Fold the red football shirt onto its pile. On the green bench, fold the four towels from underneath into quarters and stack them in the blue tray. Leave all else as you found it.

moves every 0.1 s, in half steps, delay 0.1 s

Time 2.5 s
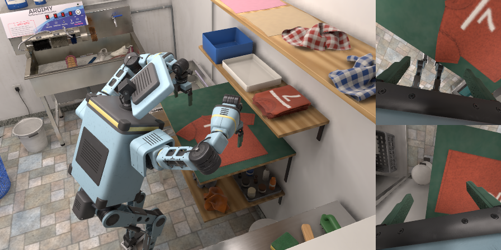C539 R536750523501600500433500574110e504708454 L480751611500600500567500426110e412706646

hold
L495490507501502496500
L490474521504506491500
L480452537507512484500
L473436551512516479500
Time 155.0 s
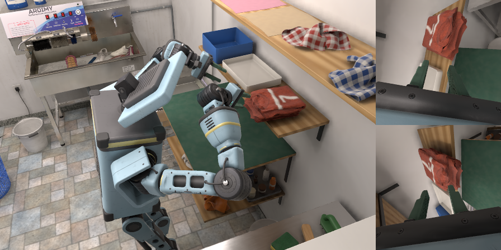C539 R546678500566550556450585483034e523685402 L530678549586550494449585484040e459685617

R505546513504502489491 L509544496506500488489
R503546512503502487500 L509546496506500488500
R503544514503502487494 L507546496503498487494
R505546513503502487500 L509546496503498487500
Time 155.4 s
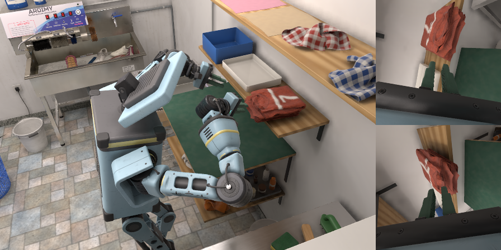C539 R547688503571543556457589486014e525691402 L532688549590543497457589486015e460692619

R505546515503500487494 L511544495504498489493
R507546515504500489500 L513544495504498489500
R507542513504502489500 L513542495506498488500
R507538513504502489500 L513540495506498488500
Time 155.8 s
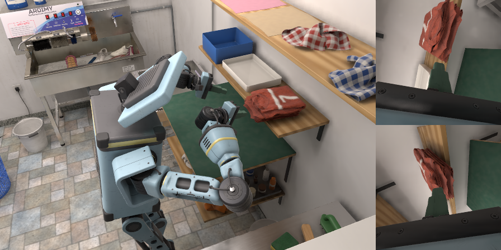C539 R548698506575535557465593488000e527698403 L534698548594535499466593488000e461699619

R507536515504502489500 L515536495504498491500
R510536516502502489500 L517534494504498491500
R514536515502504489500 L520534496504498491500e511522493
R516532515502504491500e505520515 L522532497504496491500e510520492
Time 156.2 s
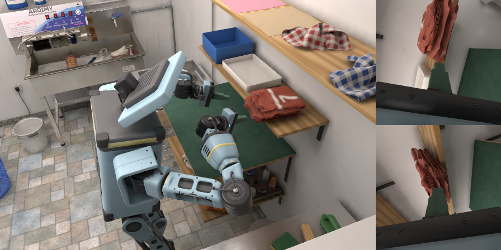C539 R550706509578527556473596491000e528705405 L537706547596527502473596491000e463705618

R516528515502502491500 L522528497502496491500e510522492
R517520513502502491500 L522520497503498493500
R519518512501502496500 L523518503503498495500
R519506510502502498500 L522506505
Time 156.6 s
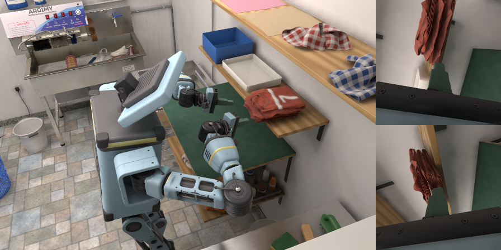C539 R553712512581521555479598493000e529709408 L542712546598521505479598493000e465710616

R518502508500502498500 L520502508500498498500
R520502506500502498500 L518500506
R520500506 L520500506
R520500506 L520500506502498500500
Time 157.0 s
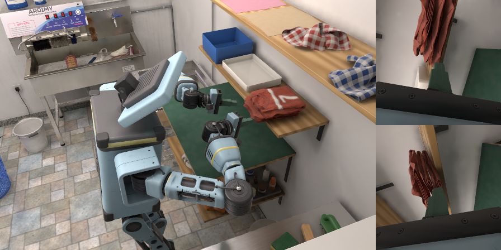C539 R558713514582520554481598493000e530711410 L547713547598519506481598493000e466711616

R520500506 L520500506
R520500506500502498500 L520500506
R520500508 L518500508500500498500
R520500508 L518500508
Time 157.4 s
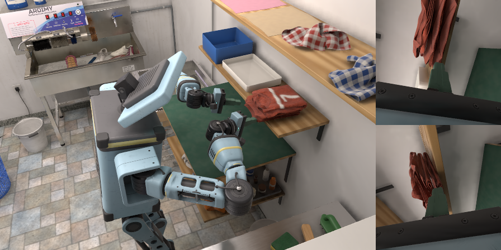C539 R562713515582519553482598494000e530711411 L551713548598519507481598494000e467711615

R518500506502500500500 L518500506
R515500505 L515500505500498500500
R515500505500502500500 L515500505
R516500507500502498500 L515500505502500498500
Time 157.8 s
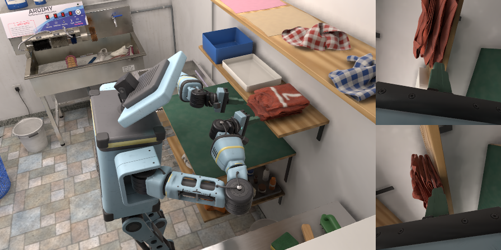C539 R566713516583518553482598494000e530712412 L555713550598518507482598494000e467712615

R516500507 L515500505502500498500
R513502505e500494502 L513502505
R515502503 L513500505
R515500505 L513500503
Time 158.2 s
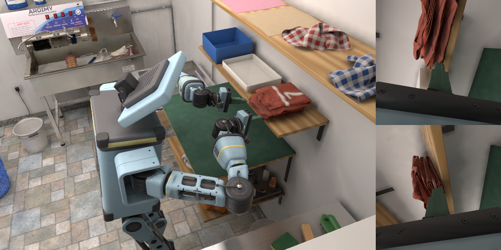C539 R569713518583517552483598494000e531711413 L558713551598517508483598495000e468712614

R513500505 L513500503500498500500
R512500506500502500500 L511500504
R509500504 L509500504e502494500
R509500504 L509500504e502494500
